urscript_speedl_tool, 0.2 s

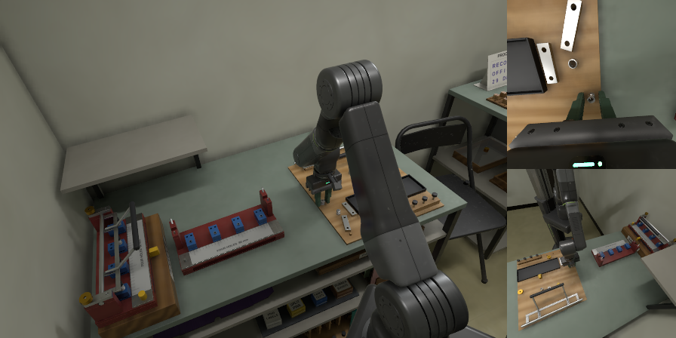R 162 827 805, 0 100 0, -93 0 -37, 26. Base. Camera 851, -6 63 77, 99 10 0

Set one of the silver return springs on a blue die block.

speedl(in_tool([0.002, 0.000, 0.000, -0.01, 0.00, 0.02]), a=5)
rq_move(194)
set_base([0.000, 0.000, 0.00])
